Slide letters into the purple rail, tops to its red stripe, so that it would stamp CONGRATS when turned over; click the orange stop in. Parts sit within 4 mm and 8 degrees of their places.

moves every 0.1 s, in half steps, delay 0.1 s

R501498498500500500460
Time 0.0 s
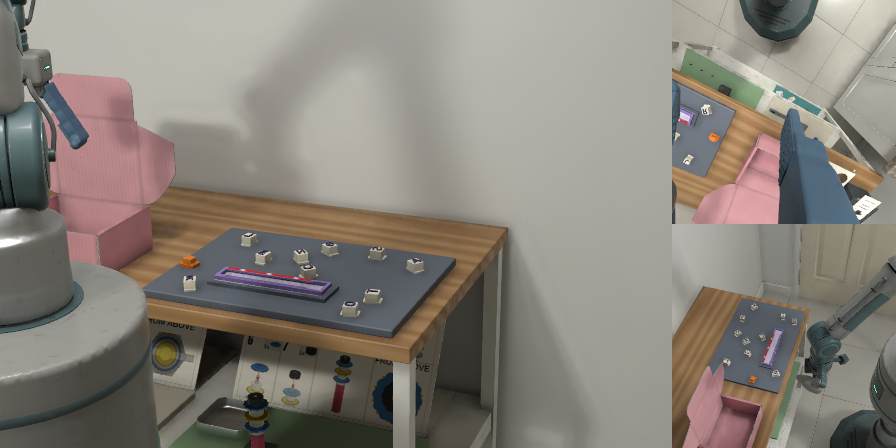C520 R385613644500600500402500518090e401488572

R503492497500500500460
R505484497500500500460
R516468500502500501460
R530454502502502504464
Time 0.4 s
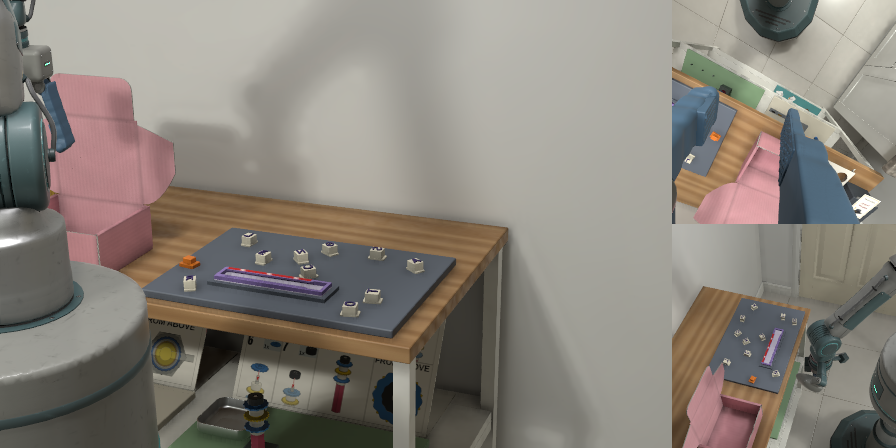C520 R387610644500600500402500518050e402487570

R551456505502502504500
R576474508502502507500
R601488512503504508500
R626496514503504508500
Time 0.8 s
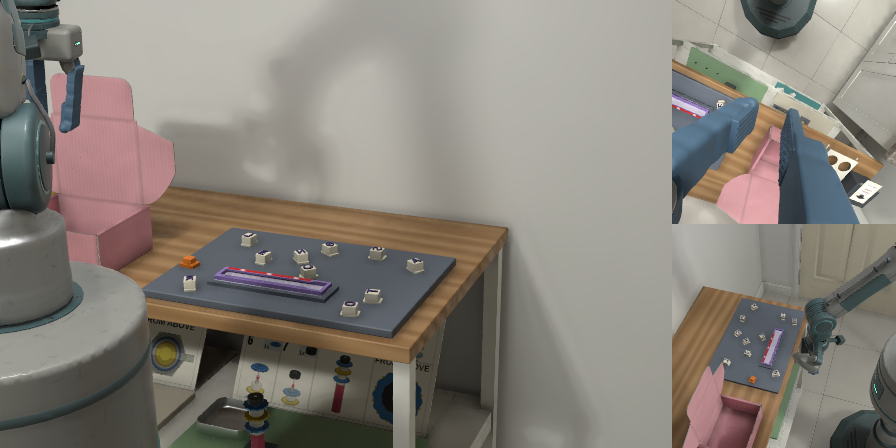C520 R402603646495600502402494520028e407486567

R640498516504504511500
R651498518504504511500
R659498519504506511500
R659498519504506511500
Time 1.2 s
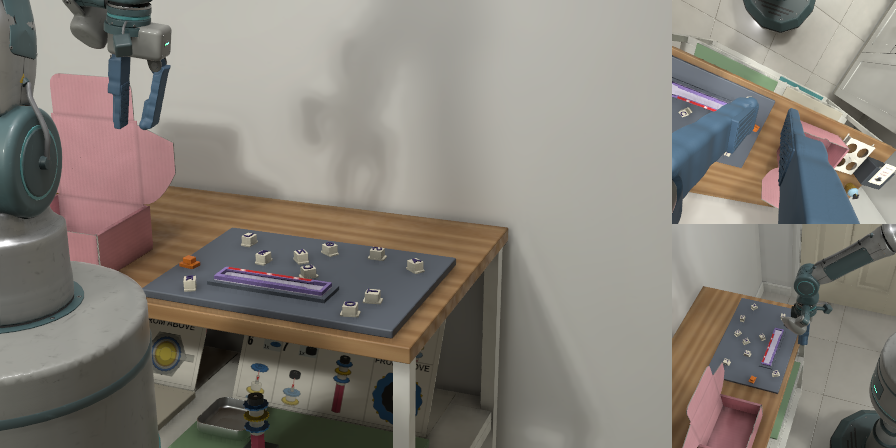C520 R433603650485599505404484523028e417488572

R660500521505506512500
R660500521504506511500
R659500519504504511500
R657498521504504511500
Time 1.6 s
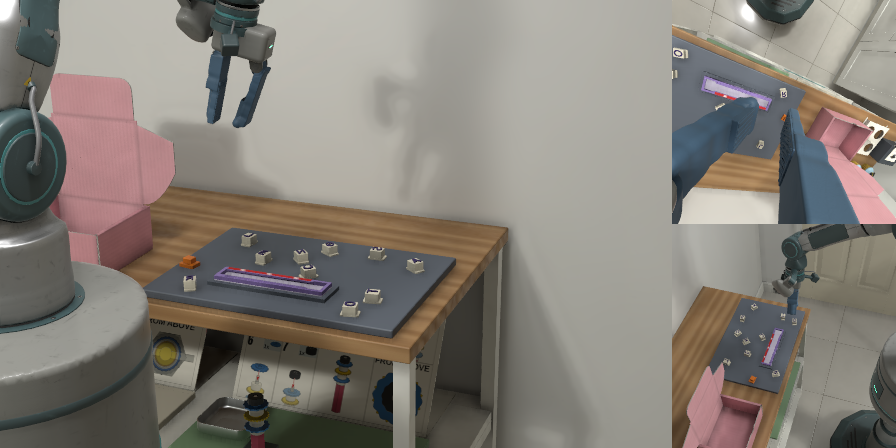C520 R467603655475596508407473526028e435495582

R659498519504506511500
R657500521504506511500
R650500520504504511500
R642500520504504511500
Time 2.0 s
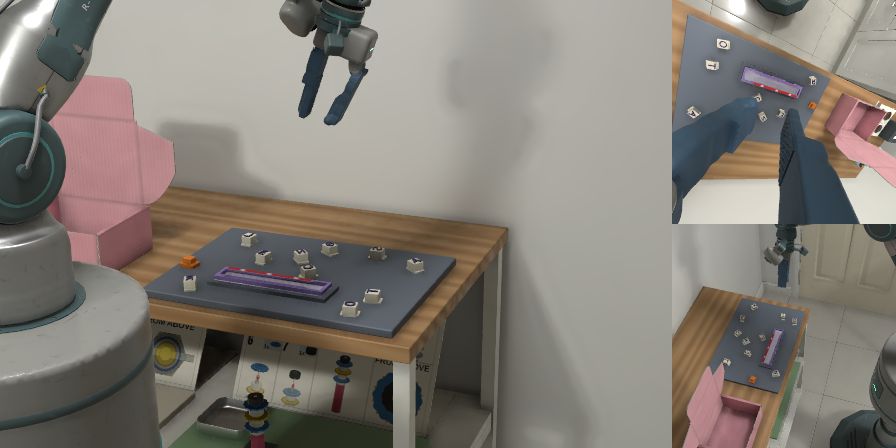C520 R501603659466593512411464529028e458510590

R623500517504504511500
R602500515503504508500
R576498511502504504500
R552498508500502503500
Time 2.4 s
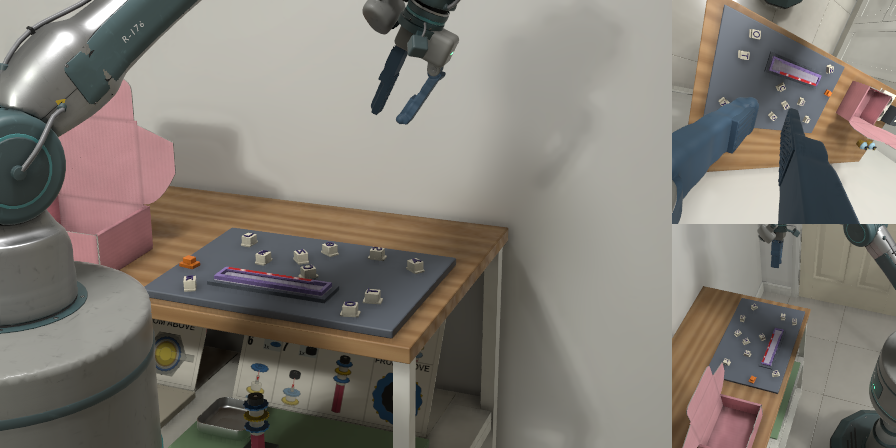C520 R523603662460591514415457530028e473526594

R530498505
R511500502502502501500
R500498500
hold
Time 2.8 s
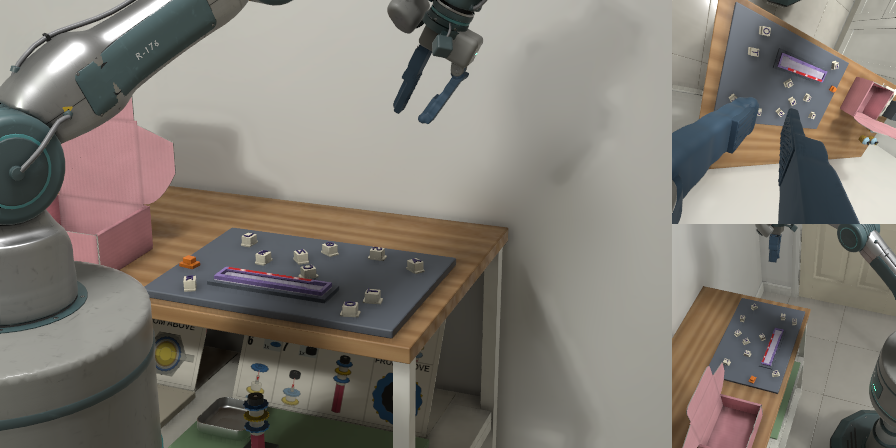C520 R529603663459590515416456531028e479537596

hold
hold
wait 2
R494494495
hold
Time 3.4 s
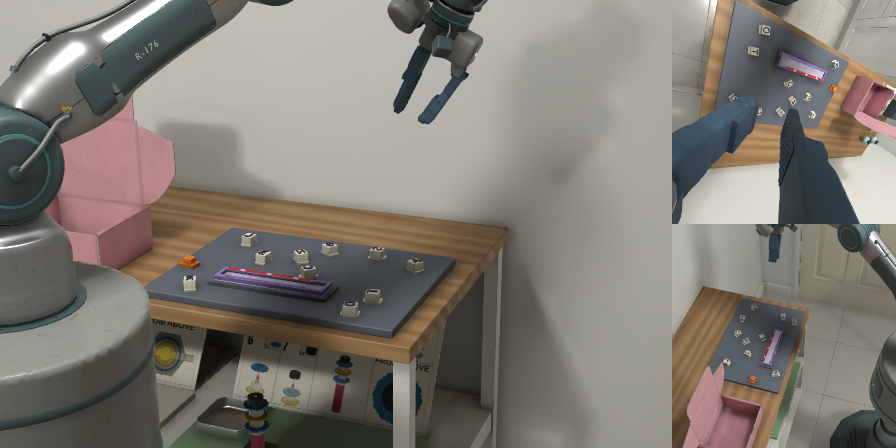C520 R529603663459590515416456531028e479537596

hold
hold
R496498499
B506503500
B517508500
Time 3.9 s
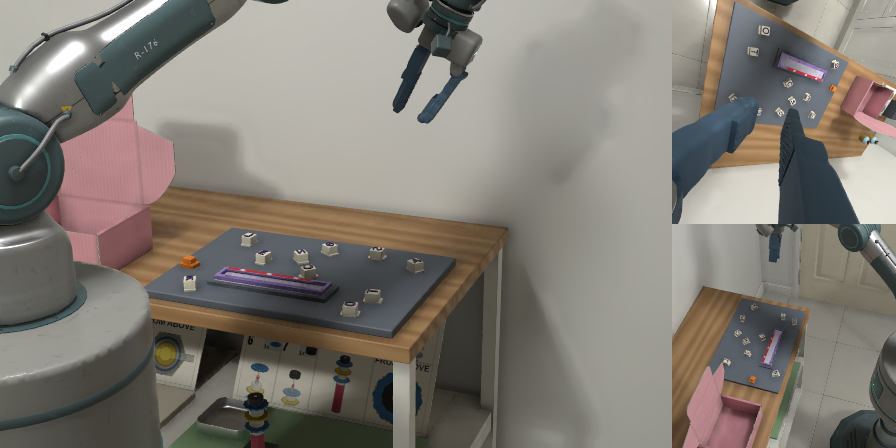C520 R529603663459590515416456531028e479537596

B531513500
B543518500
B550522500
B553524500
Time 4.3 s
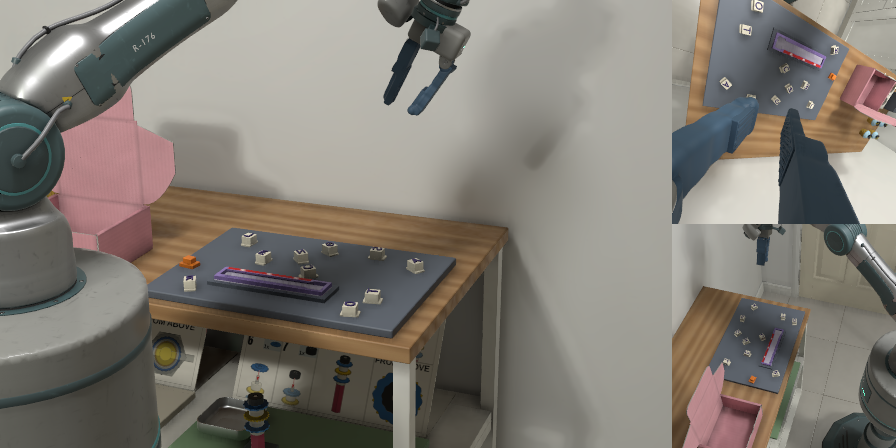C520 R524603682459590515416456531028e475537615

B552523500
B546520500
B535516500
B522510500
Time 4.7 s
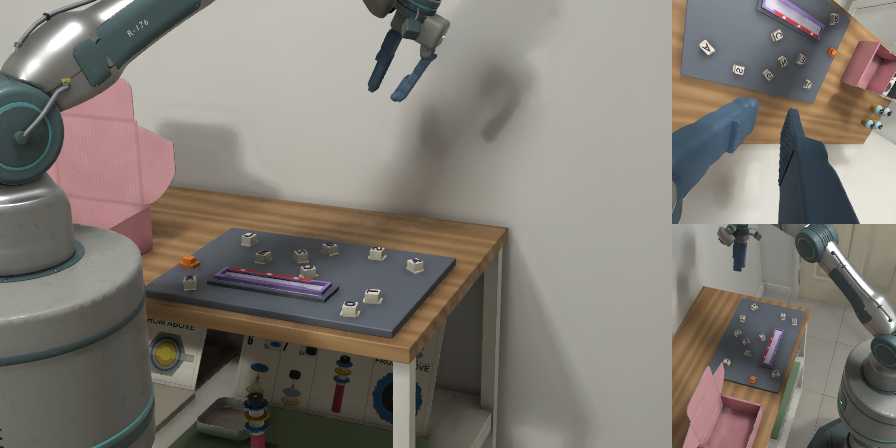C520 R520603701459590515416456531028e471537632

hold
hold
hold
hold
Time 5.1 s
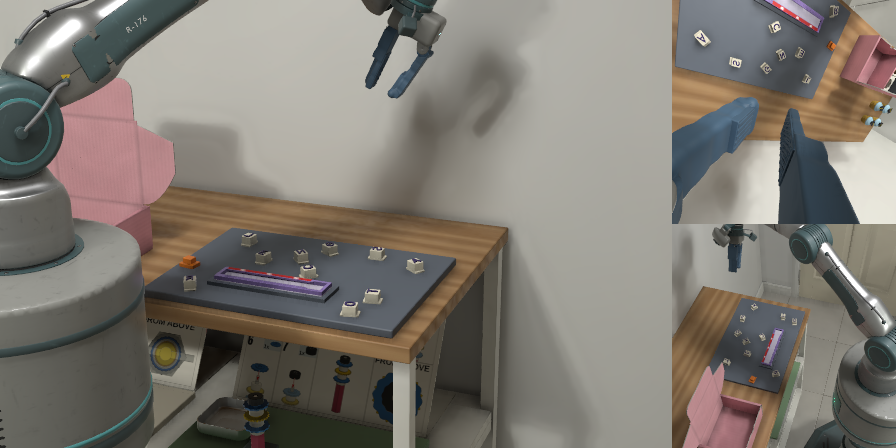C520 R519602703459590515416456531028e469536637

hold
hold
hold
hold
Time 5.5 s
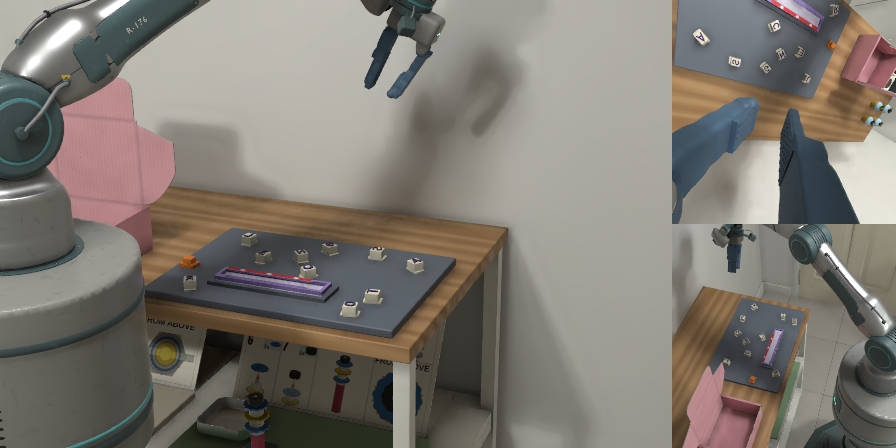C520 R519603704459590515416456531028e469537638

R496500499
R496508499e505522504
R496518499e505532504
R495526496e505542504
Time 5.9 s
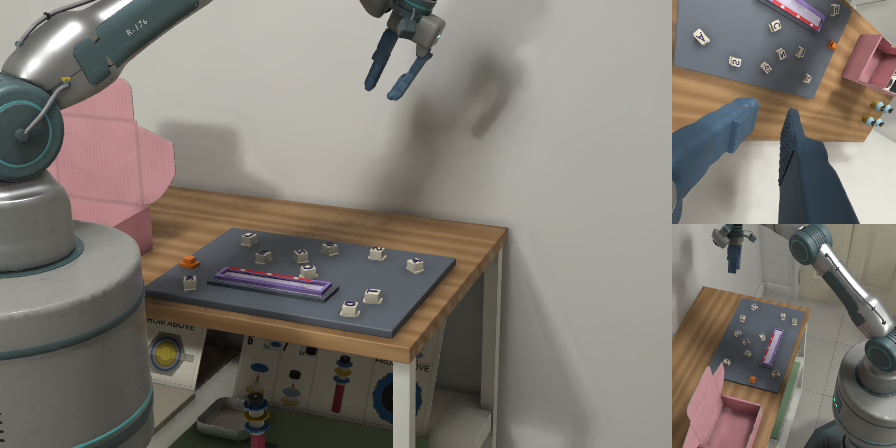C520 R519604704459590515416456531028e469537638

R497532497e505548504
R495542496e505552504
R497548497e505554504
R497548497e505554504
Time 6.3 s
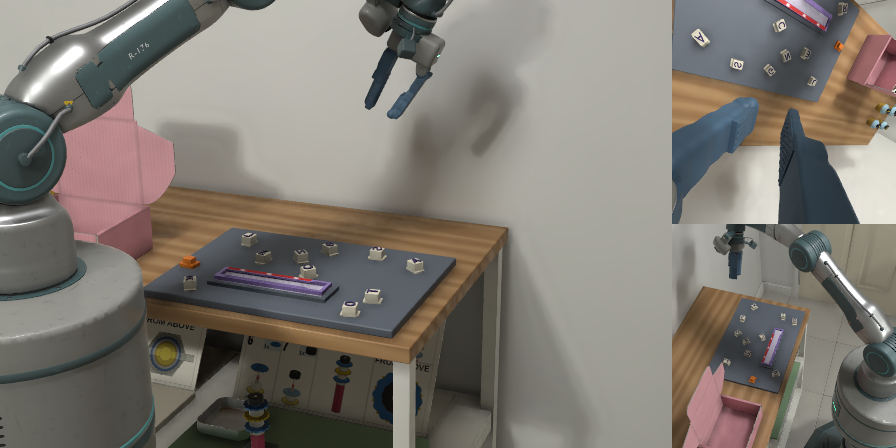C520 R519613704459590515416456531028e469545638

R497542497e505552504
R495538496e505552504
R497540497e505554504
R497538497e505552504
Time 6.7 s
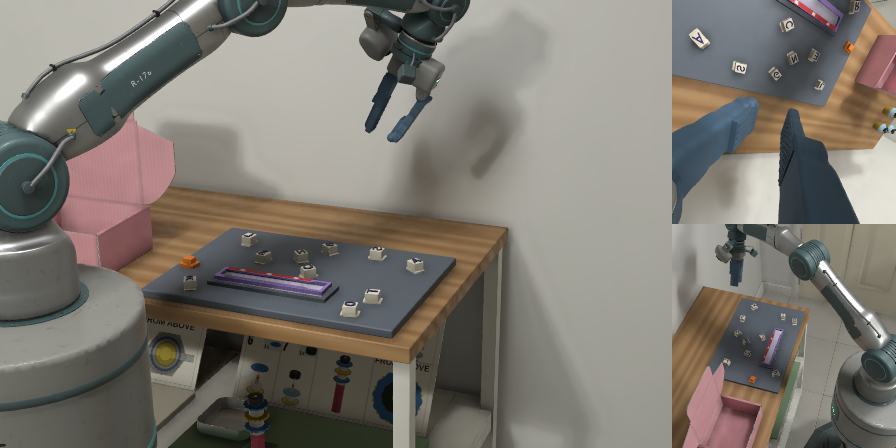C520 R519623704459590515416456531028e469554638

R496536499e505550504
R496538499e505550504
R497538497e505550504
R497536497e505550504
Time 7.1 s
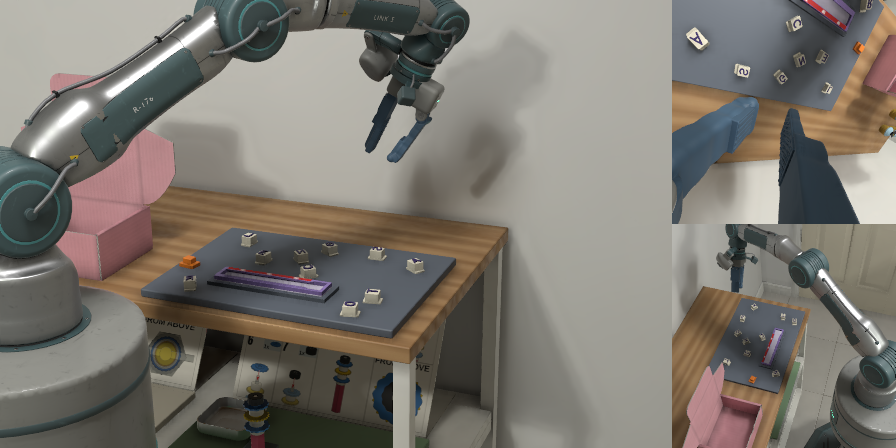C520 R519633704459590515416456531028e469565638

R497536497e503550503
R497536497e503550503
R497538497e505550504
R497536497e505550504
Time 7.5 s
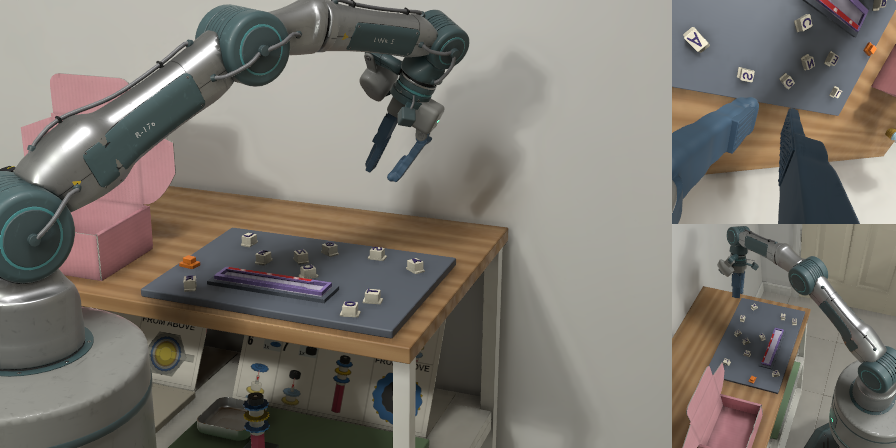C520 R519641704459590515416456531028e469574638

R497536497e503550503
R497536497e503550503
R497538497e503550503
R496538499e505550504
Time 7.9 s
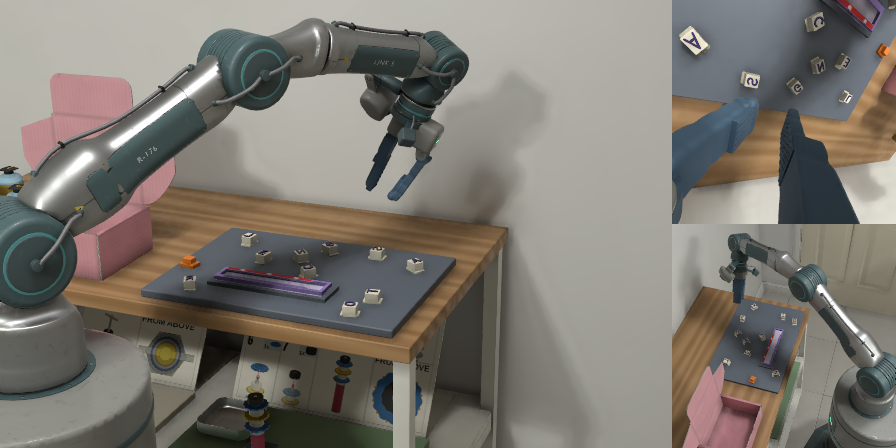C520 R519650704459590515416456531028e469582638

R496536499e505550504
R497536497e503550503
R497536497e503552503
R497540497e503554503
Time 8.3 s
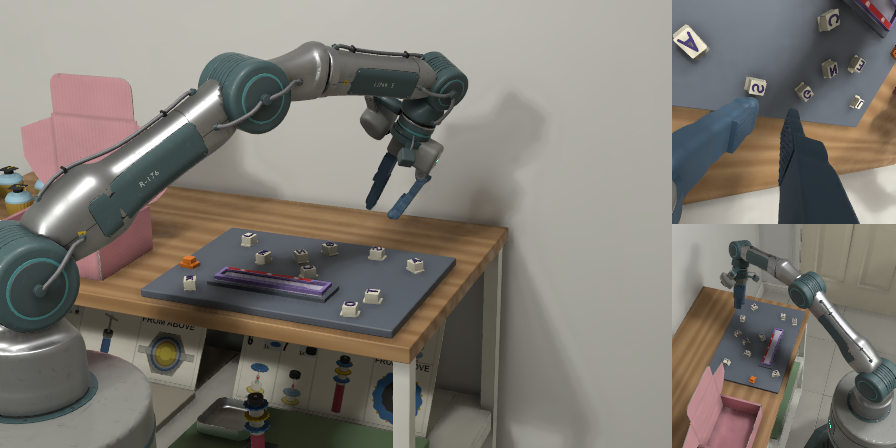C520 R519658704459590515416456531028e469591638

R497540497e505554504
R497536497e503552503
R497526497e503548503
R497516497e503536503
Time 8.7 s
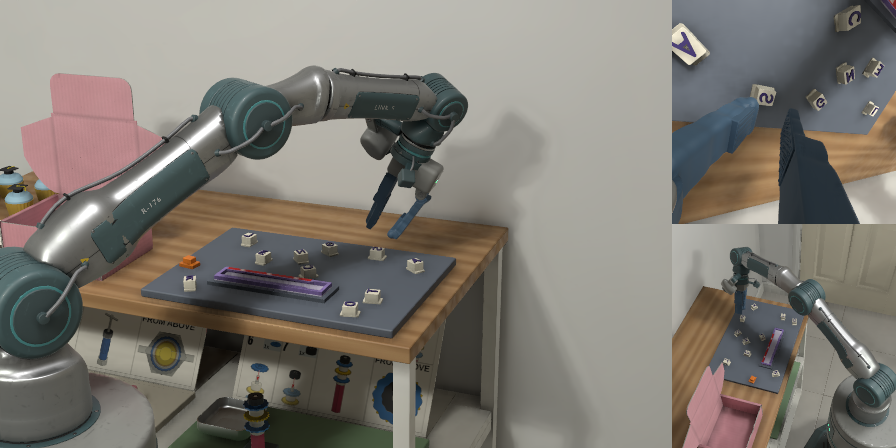C520 R519667704459590515416456531028e469600638

R497506497e505522504
hold
hold
R497500500
R496506499
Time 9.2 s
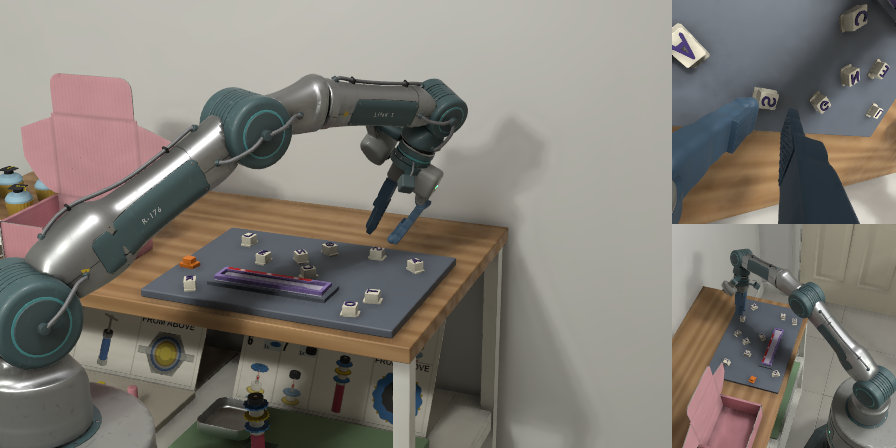C520 R519668704459590515416456531028e469602638

R493510499
R493516499
R493522499501502498500
R496524499
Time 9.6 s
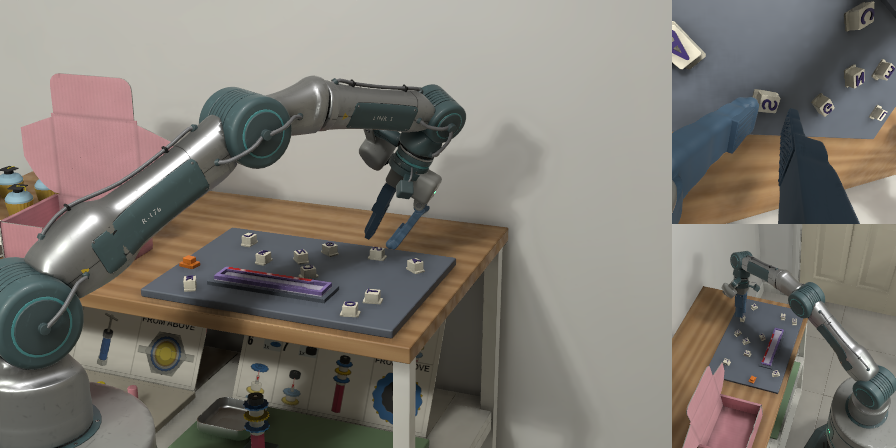C520 R518671704459590515416456531028e469602638

R497518497
R500512497
R501506496
hold
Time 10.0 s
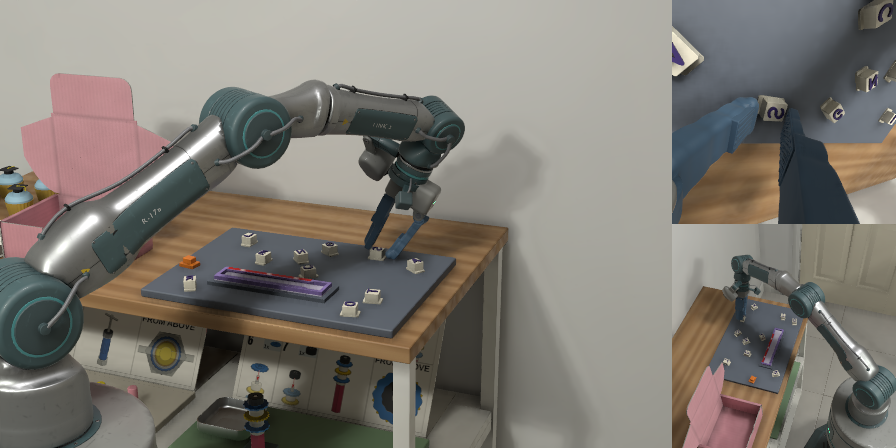C520 R518675704459590516416456531028e469602638

hold
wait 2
R498496499498500499489
hold
R498496499500500500500
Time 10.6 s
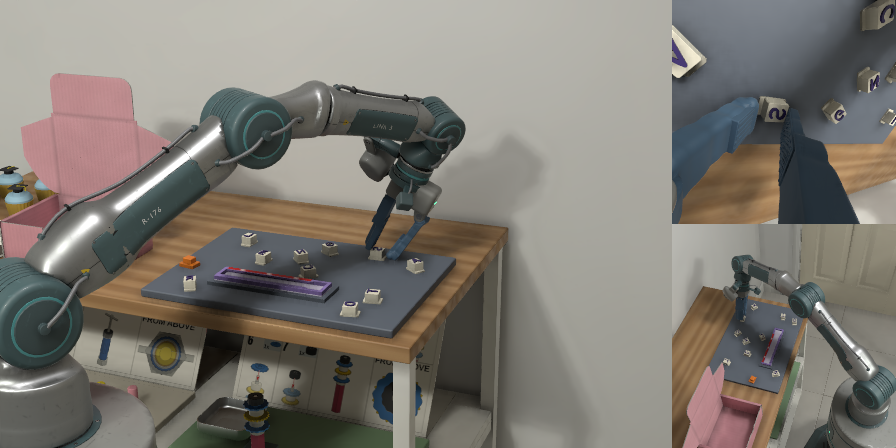C520 R519675704460590515416457532028e469602638

R497498497
R497496497
R497486497
R497476497
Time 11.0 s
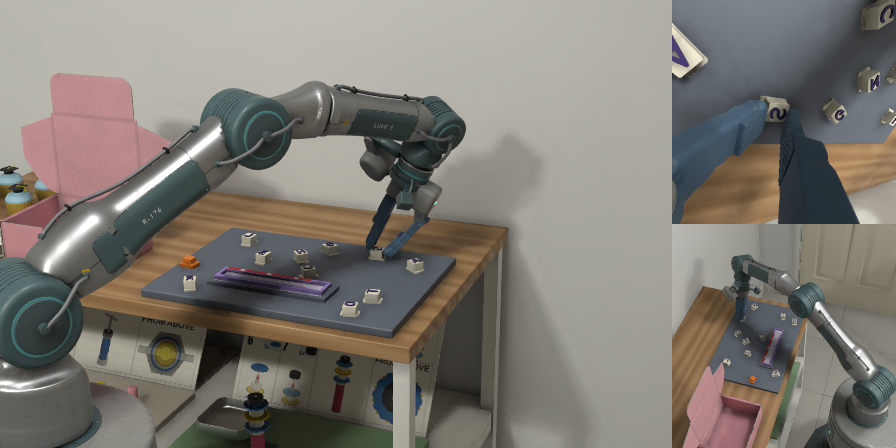C520 R519675704459590516416456532019e469602638

R497458497
R495446496498504499500
R488456484495518496500
R482476469492534493500
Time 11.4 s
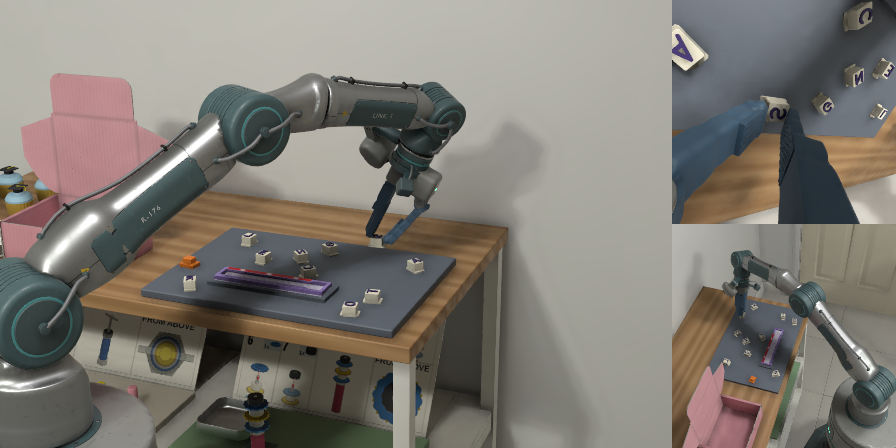C520 R518667704460590516416457533019e468600637

R473488449489554491500
R464494434486572488500
R458496423488586487500
R458496418492592488500
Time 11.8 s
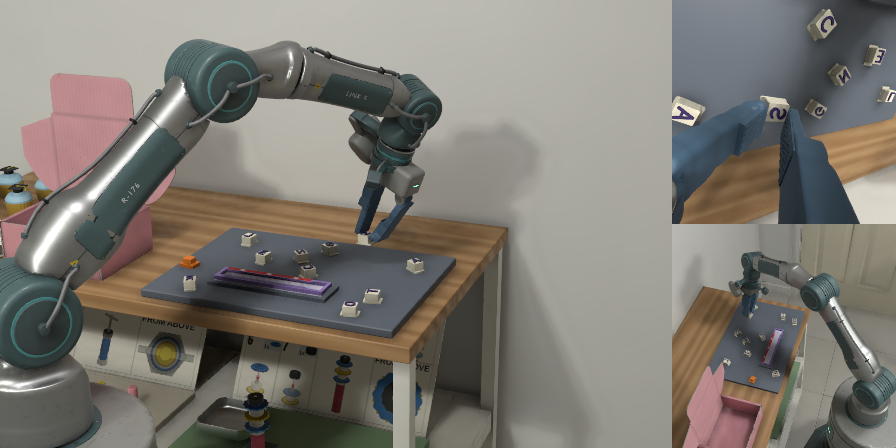C520 R513665694472594522432465565019e457579627

R456496416497594492500
R456498416502594494500
R458500421508592497500
R460502425513584498500
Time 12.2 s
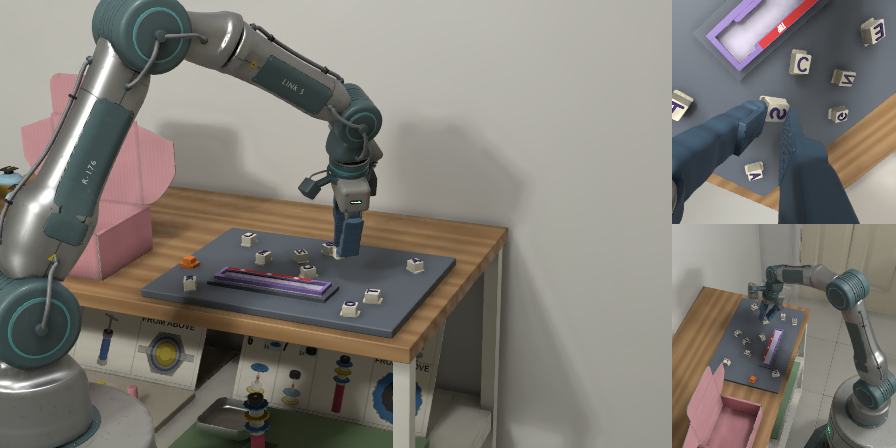C520 R505665677497595531488469594019e437560610

R469508441511564499500
R479512460508544499500
R489512479503522500500
R494506492500508500500
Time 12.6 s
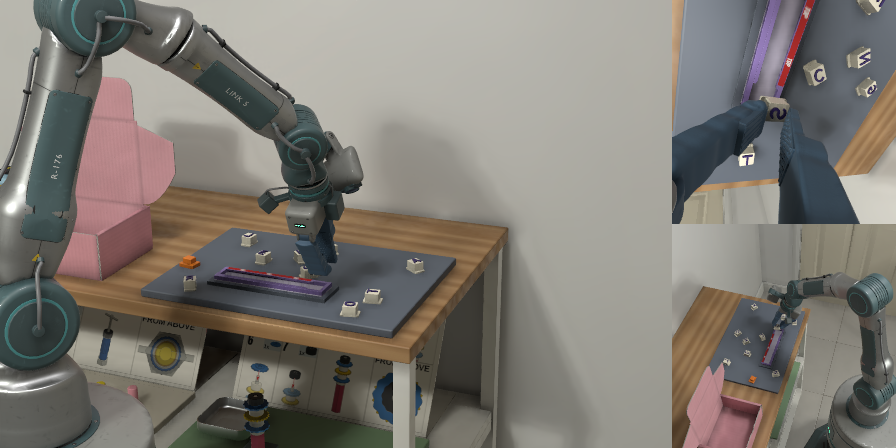C520 R498667665515592537534460585019e423553600

R497502497
hold
hold
R496504499497498500500
